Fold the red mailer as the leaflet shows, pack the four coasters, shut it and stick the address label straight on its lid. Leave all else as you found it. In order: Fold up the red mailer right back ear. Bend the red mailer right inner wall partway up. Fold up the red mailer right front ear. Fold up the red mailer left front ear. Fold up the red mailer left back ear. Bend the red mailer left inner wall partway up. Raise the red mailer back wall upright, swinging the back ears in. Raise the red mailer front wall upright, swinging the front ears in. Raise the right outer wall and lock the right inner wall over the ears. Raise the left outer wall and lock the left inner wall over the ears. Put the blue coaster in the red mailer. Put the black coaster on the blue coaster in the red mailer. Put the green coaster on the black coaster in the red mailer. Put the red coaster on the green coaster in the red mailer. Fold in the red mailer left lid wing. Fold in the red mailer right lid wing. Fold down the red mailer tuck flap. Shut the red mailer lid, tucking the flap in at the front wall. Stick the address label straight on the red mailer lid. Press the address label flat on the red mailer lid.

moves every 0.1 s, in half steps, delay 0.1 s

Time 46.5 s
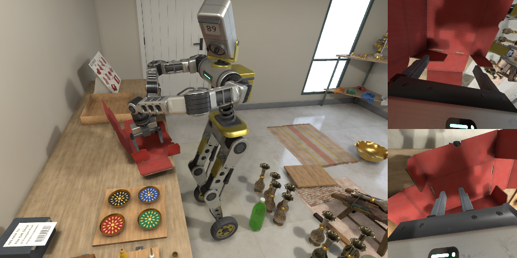C530 R451651509495598480540484410033e443594591 L454650463516599507590483539106e506575426

R516520584499504550500
R504562550487502551500e504522518
R498582520482502545500e502536493
R493580501485500535500
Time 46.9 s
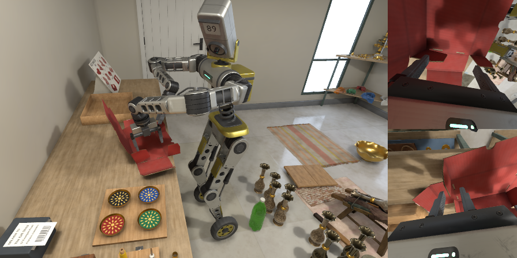C530 R455655525459590483539501408036e444593597 L454650463516599507590483539106e506575426

R492558496490498523500
R495526497
R499506498497500502500
hold
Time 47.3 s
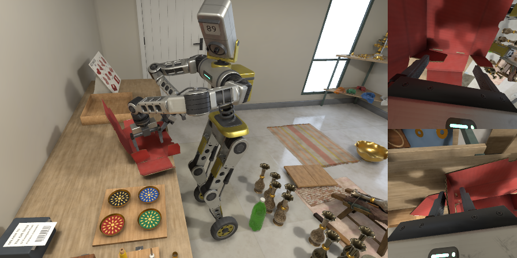C530 R454667525444579476540500408036e445601594 L454650463516599507590483539106e506575426

hold
hold
R499500498502500499464
hold
hold
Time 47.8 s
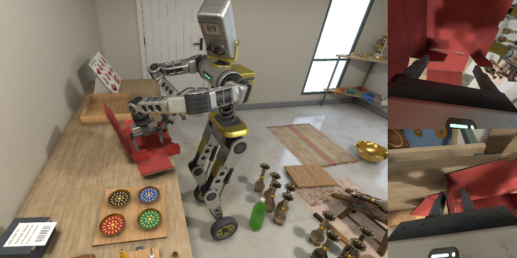C530 R454667525444579476540500408034e445601594 L454650463516599507590483539106e506575426

hold
hold
hold
R494500499503500495500
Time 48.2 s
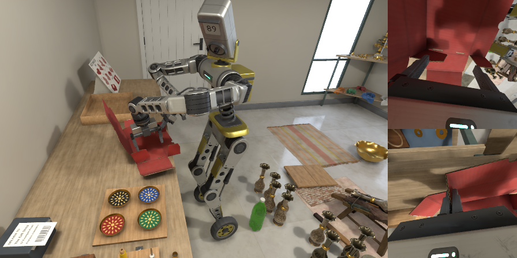C530 R454667525444579475541500409003e445601594 L454650463516599507590483539106e506575426

R489496499511496481500
R488496497513496472500
R489496496515498468500
R492496496515500468500
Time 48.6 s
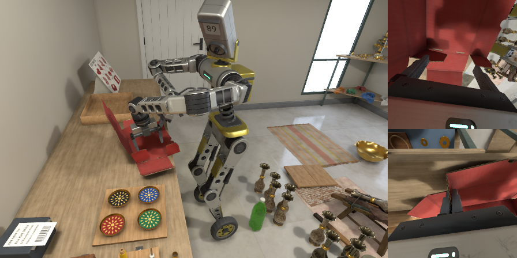C530 R453666525458588480543501410003e444596596 L455650463516599507590483540106e506575426

R493496495515502468500
R492496493515502468500
R491498495515502468500
R491498495515502468500
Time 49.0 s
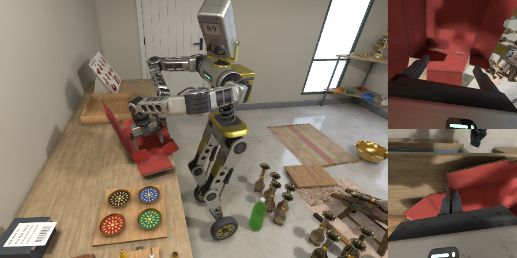C530 R451665524480598491544501410002e443591596 L454650463516599507590483540106e506575426

R491500495517502466500
R489500493517502466500
R491502492515502468500
R492502493516502469500
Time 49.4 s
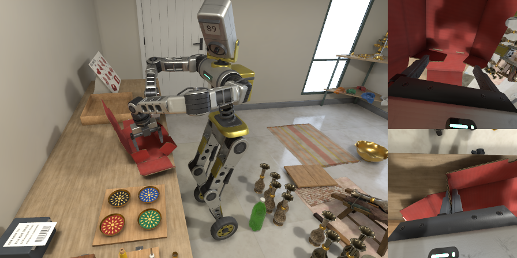C530 R449664523505600503543500410002e443591592 L455650463516599507590483540106e506575426

R489504493516502469500
R489504493515502468500
R489506493515502468500
R492506493516500469500 L506516498500500500497
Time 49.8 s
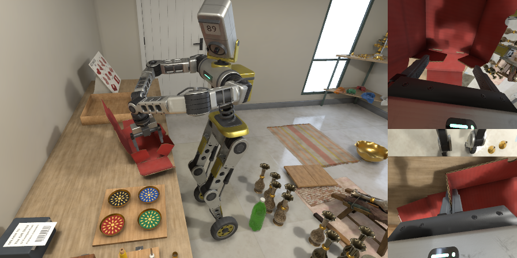C530 R447664522530595513543499410002e443594585 L455650463516599507590483540106e506575426

R492508493516500469500 L512520498496496508500
R493506495513500477500 L514522499493494513500
R498506497507500489500 L509520498494496515500
R500506497502500499528 L502516499496498511500e509492495
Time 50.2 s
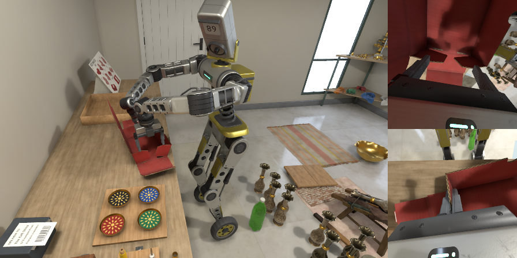C530 R445664522548585522543500410002e445598574 L456652463506600502590493542103e509574424

Le500498500
hold
L502512499
R502486503497500510500
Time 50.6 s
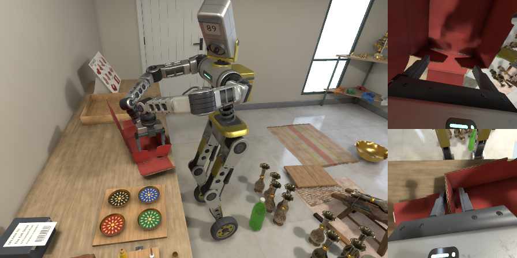C530 R446664521548585522543500410030e445598573 L456652463503600501590497543104e510573423

R509456505489500524500
R510434513481500538495 L500514497498500501500
R510432525480500542500 L498516497498500504500
R507448548481500541483e501442598 L498520497497500505484e500504500
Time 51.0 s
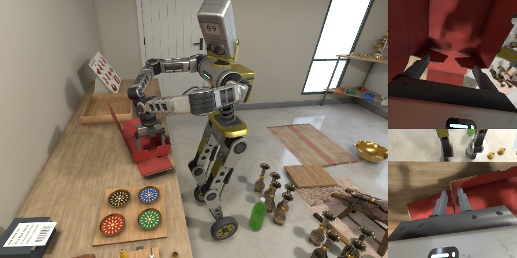C530 R447654523528595514543500410025e443591584 L456652463502600501590497543103e510573423

R502472583481500538500 L498524497498500504500e498504501
R488494604481500528494 L498526497498500501471e496510501
R464508603480500513500 L496526495
R441518593481500502500 L495520497500500503480
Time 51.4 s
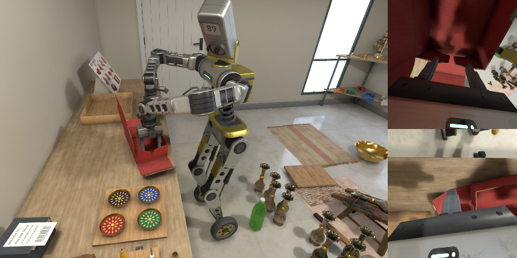C530 R446649542504600499543497410000e446582610 L456654463501600500590499543066e510573423

R425524582479500493500 L495520497
R418530560474506487500
R419542526472514481500
R431558491474520480500
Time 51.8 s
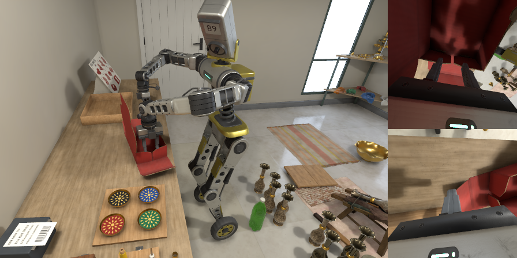C530 R430655557509598480539478410000e457586630 L455655462499600500590501543046e510574423

R460578463480518485500
R483576460488514492500
R496542475495506497500
L498512497
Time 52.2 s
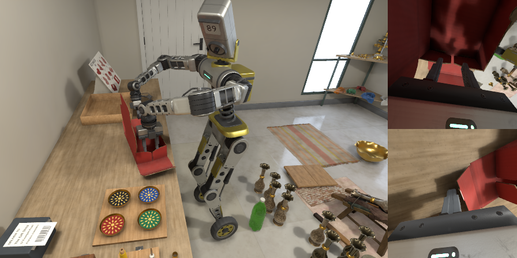C530 R422669551516593466525463410000e454595625 L455655462499600500590500544046e510574423

R500500497500500500500
hold
R501496489
R507486467500498500500
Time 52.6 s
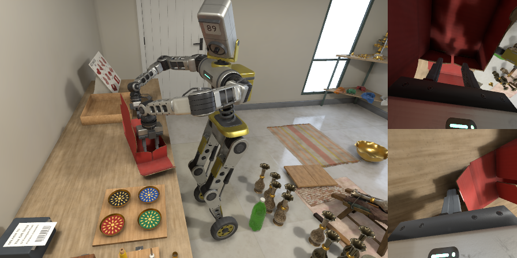C530 R422669551516593466525463411000e454596625 L455655462499600500590501544046e510574423

R515486448
R521504443e480500462
R520508451496500498510e486502473
R514486469488500494506
